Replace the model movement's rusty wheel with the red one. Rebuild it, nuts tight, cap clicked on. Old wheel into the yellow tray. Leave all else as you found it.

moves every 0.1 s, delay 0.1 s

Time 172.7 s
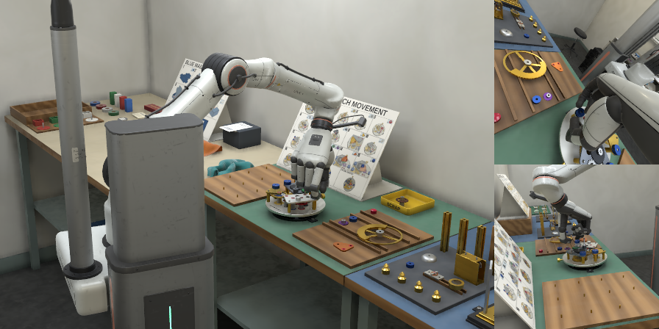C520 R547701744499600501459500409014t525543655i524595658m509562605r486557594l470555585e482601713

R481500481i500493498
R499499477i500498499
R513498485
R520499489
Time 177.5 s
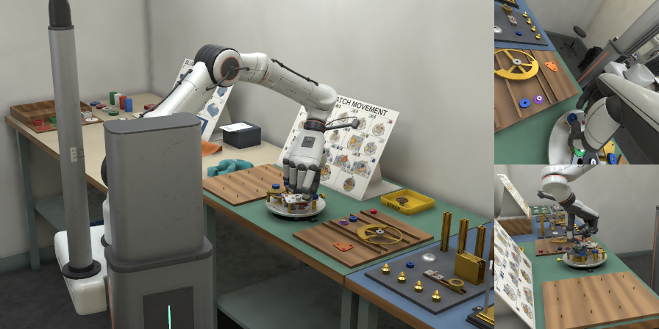C520 R549700737500600501460501408018t521537656i525590656m509562605r486557594l470555585e482598709

R517501516t506509498
R506500524t502504499
R490500518t499500500
R481499511
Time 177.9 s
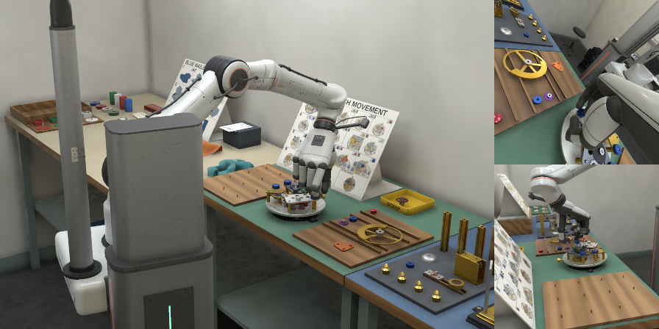C520 R553701743500600499459500409010t526545654i525591657m509562605r486557594l470555585e485604713

R473499513
R469500505
R478500486i500493499
R493500476
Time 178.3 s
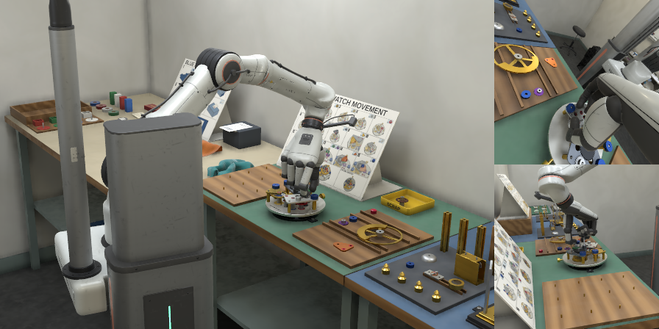C520 R543701742500600500460500409011t525544655i525591657m509561605r486557594l470555585e479597712

R508498482i500499500
R517499488
R522500488
R516501497t508507498
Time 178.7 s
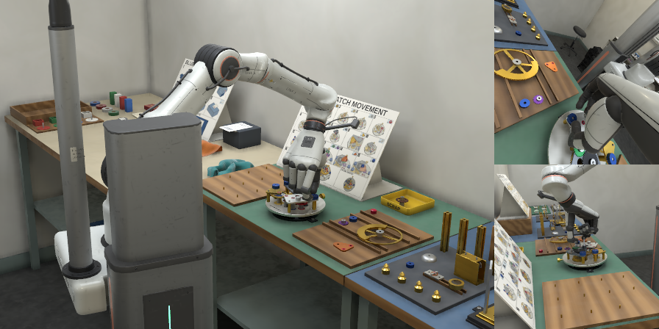C520 R549700737500600501460501408018t520536657i525590657m509562605r486557594l470555585e482598709

R507501513t507509497
R497499522t502504499
R490499517t499500500
R487500512
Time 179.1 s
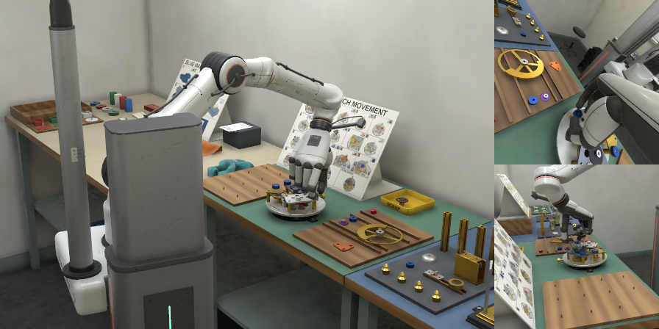C520 R549701742500600500459500409011t526545654i524593657m509562605r486557594l470555585e483602713

R487500512
R490501503i500495499
R495500486t500499500
R501499477
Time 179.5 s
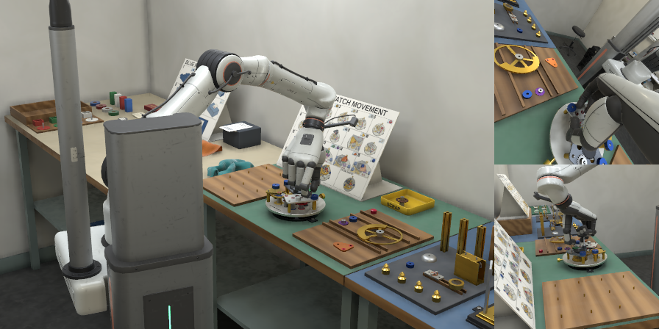C520 R546701743500600500459500409011t525544654i525590657m509561605r486557594l470555585e481599712

R507498482i500500499
R510499488
R511500488t501504499
R512500497t502506499i500500501
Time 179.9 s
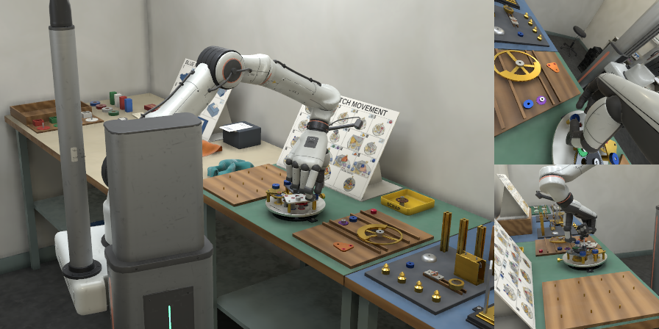C520 R549701737500600501459501409017t523538656i525590656m509562605r486557594l470555585e482598710

R514500513t502508498
R507500521t501502499
R495500515t500499500
R490499506
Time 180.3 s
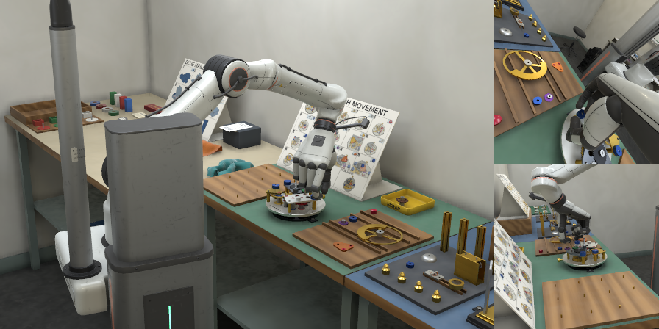C520 R553701742500600500459500409010t525544654i525590657m509562605r486557594l470555585e485604713

Ri499500499
hold
hold
R491498504
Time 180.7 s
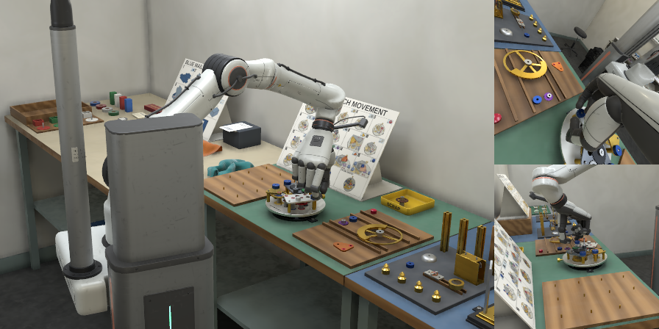C520 R553701742500600500460500408011t525543654i525590657m509562605r486557594l470555585e485603713

R483498510
R474498513
R474499503i498498499
R489500486i499494498
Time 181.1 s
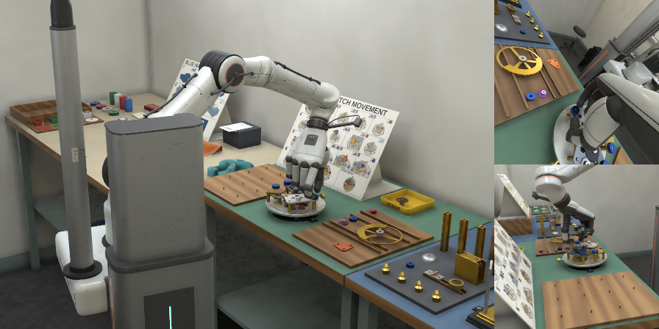C520 R545701744500600501460501408012t525543654i524592657m509562605r486557594l470555585e481600713

R504500480i500498499
R510499486i500499500
R511499488
R511500490
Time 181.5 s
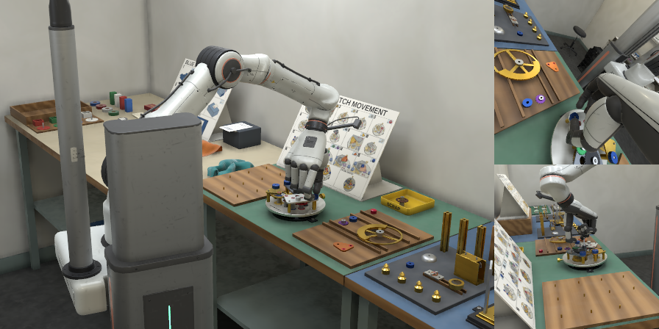C520 R549701738500600501459501409017t522538656i524591656m509562605r486557594l470555585e482598710

R513500503t502506498
R512500518
R502500519t500501500
R492500510
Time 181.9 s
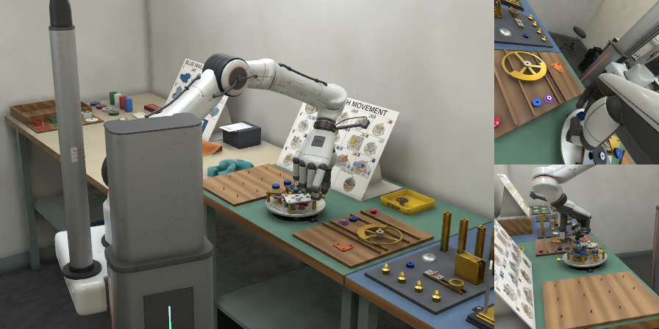C520 R553701742499600500459500409011t525544654i524591656m509562605r486557594l470555585e485604713

R491499504
hold
Ri499499500
hold
R493499503500500500500
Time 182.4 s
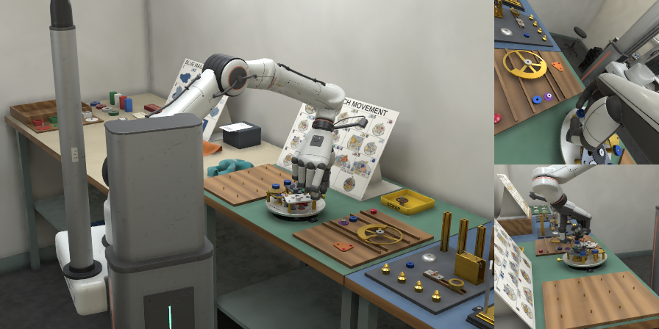C520 R553701742500600500460500408011t524544655i525590657m509562605r486557594l470555585e485603713

R488499500500497500500
R484499497500494500500
R484499498500490501500
R485498500500486501500i498505501
